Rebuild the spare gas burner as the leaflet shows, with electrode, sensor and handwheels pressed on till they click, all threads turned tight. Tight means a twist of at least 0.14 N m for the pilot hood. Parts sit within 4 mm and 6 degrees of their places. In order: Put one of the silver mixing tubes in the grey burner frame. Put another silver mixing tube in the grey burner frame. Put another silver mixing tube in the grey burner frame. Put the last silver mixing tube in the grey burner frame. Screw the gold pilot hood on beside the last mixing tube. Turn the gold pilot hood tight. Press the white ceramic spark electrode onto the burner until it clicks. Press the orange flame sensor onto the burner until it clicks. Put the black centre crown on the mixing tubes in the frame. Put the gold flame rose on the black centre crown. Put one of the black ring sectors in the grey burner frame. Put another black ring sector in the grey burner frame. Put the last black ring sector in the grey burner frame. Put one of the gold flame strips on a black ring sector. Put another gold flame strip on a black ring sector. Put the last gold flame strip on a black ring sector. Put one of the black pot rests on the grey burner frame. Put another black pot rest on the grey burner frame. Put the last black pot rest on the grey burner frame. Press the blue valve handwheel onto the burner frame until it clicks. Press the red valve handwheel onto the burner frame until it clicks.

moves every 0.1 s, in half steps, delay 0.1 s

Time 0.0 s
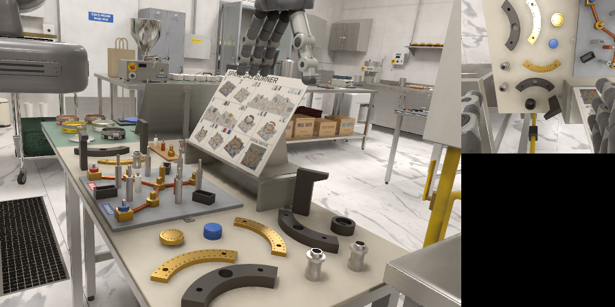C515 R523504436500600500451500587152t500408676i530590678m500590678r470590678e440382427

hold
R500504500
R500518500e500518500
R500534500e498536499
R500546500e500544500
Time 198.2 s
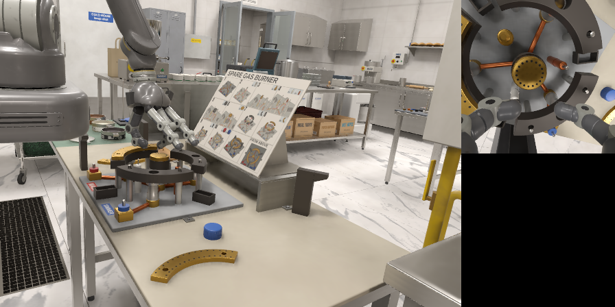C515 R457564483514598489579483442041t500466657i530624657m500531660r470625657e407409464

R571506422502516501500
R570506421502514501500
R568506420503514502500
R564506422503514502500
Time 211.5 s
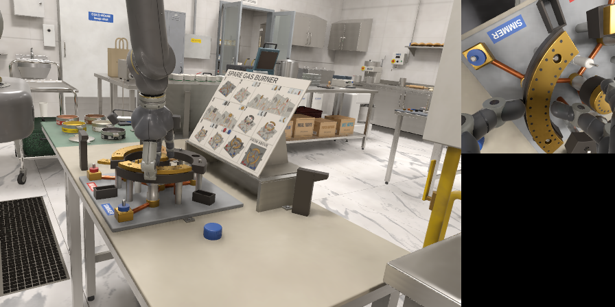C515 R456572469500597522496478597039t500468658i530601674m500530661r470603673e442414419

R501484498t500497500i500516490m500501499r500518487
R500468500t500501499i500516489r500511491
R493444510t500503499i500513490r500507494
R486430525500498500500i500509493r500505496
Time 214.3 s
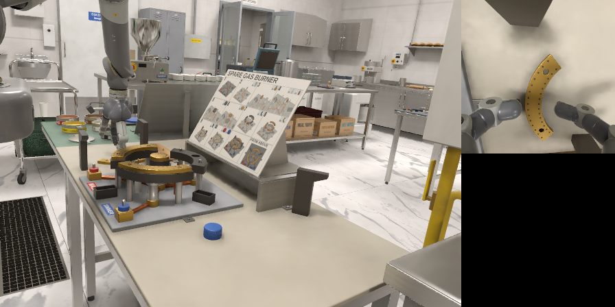C515 R406584558496600507451492587041t500467658i530625657m500532660r470624657e419446482

hold
B501500500
B508500500
B518500500
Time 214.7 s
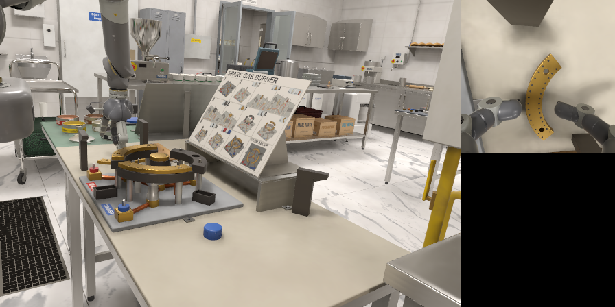C515 R407584558497600507451492587041t500467658i530625657m500532660r470624657e421446483

B522500500
B515500500
hold
hold
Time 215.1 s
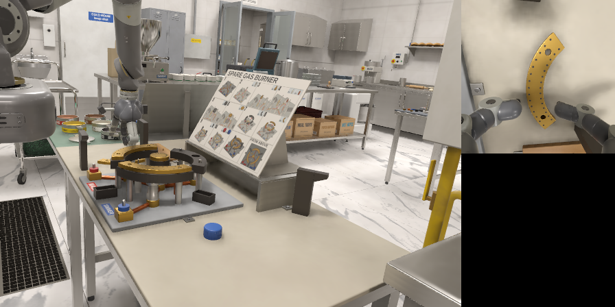C515 R414584562496600507451492587041t500467658i530625657m500532660r470624657e426446486

hold
hold
hold
hold
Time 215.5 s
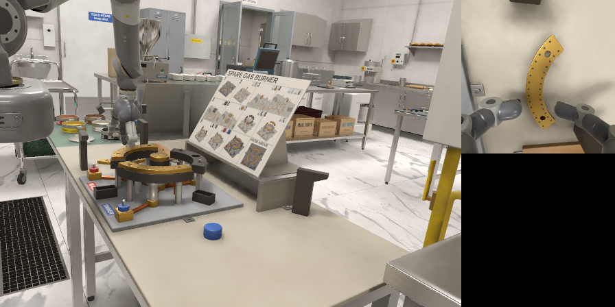C515 R413584561496600507451492587041t500467658i530625657m500532660r470624657e426446486

R500514500
R500530500
R501548498
R501558498
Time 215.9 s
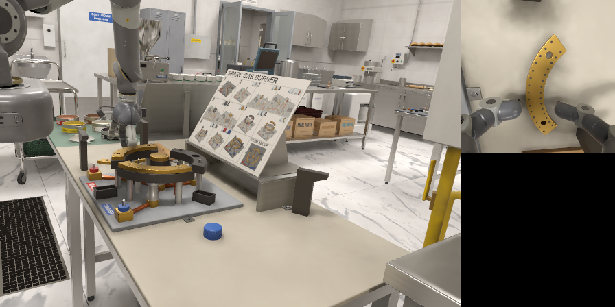C515 R413590561496600507451492587041t500467658i530625657m500532660r470624657e426451488

R498552499
R499536502
R500516500
R501504498
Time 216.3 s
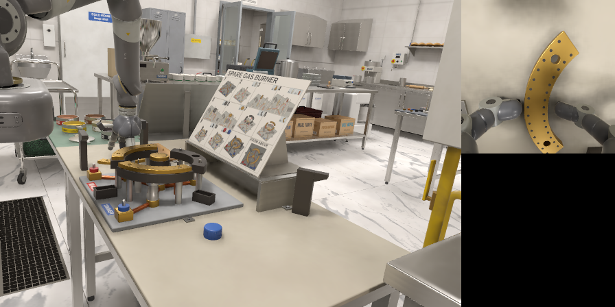C515 R413598561496600507451492587041t500467657i530625657m500532660r470624657e426456491

hold
hold
Rt500504501m500495500
Rt500512501m500488500
Rm500488500
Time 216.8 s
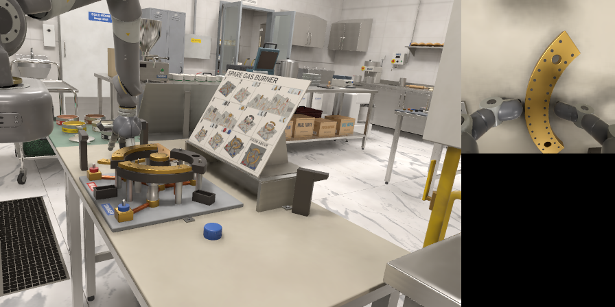C515 R413598561497600507451492587033t500471658i530625657m500527660r470624657e426456491

Rt500510500m500489500
Rt500499498i500499501m500494497
Rt500506494i500495504m500482489r500495504
Rt500514490i500493506m500472481r500493506
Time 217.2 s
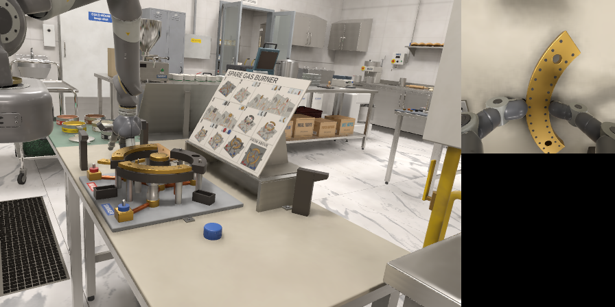C515 R413598561496600507451492587026t500473658i530624658m500523660r470624658e426456491

Rt500517490i500493506m500471481r500493506
Rt500519491i500492506m500470483r500492506
Rt500519490i500492506r500492506
Ri500492506r500492506
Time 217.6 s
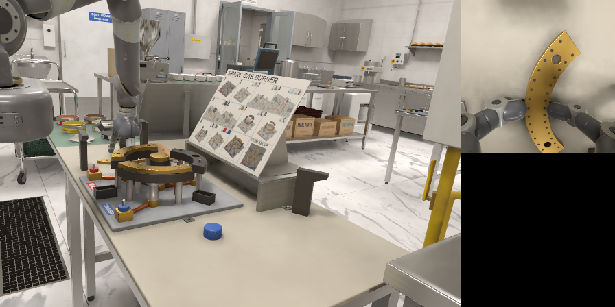C515 R413598561496600507451492587024t500474658i530614665m500521659r470614666e426456491

Ri500492505m500470482r500492505
Ri500492505r500492505
Ri500493504r500493504
Ri500492504r500493504
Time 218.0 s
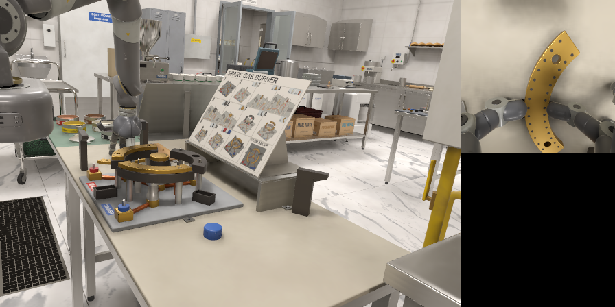C515 R413598561496600507451492587024t500474658i530606671m500521659r470605671e426456491

hold
R501496498
R501488498t500520489i500493503r500495502
R500474500i500493503r500496502
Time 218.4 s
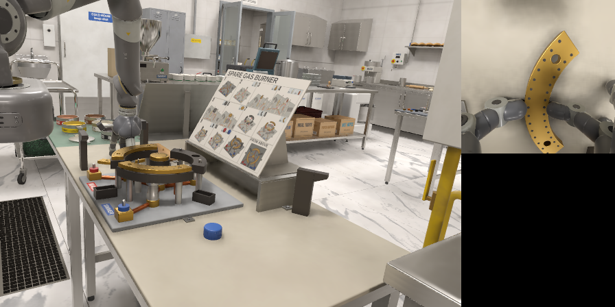C515 R413597561496600507451492587024t500474658i530598674m500521660r470599674e426455490

R500460500r500496502
R504438498m500470480r500496502
R510420492500498500500
R521414485500492500500
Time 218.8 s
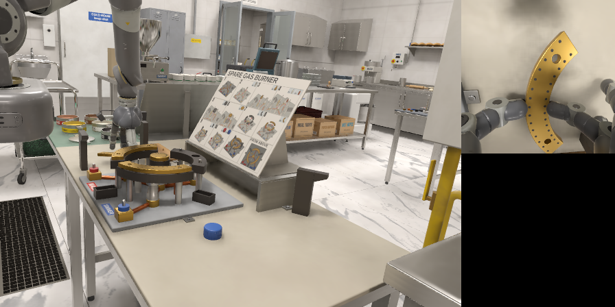C515 R414585560496600507451492587024t500474658i530595676m500521661r470596676e427447486

R531420477501482503500
R543430471501468503500
R553440463502454504500
R559452457502448504500
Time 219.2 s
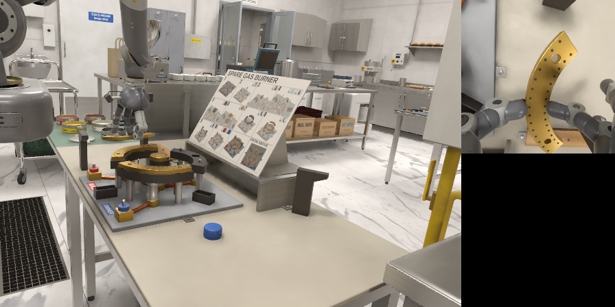C515 R423570554493599507432490572024t500474658i530595676m500521661r470595676e435436474

R565462454502448504500
R568472451502448504500
R570480450501446506500
R571488449501448506500
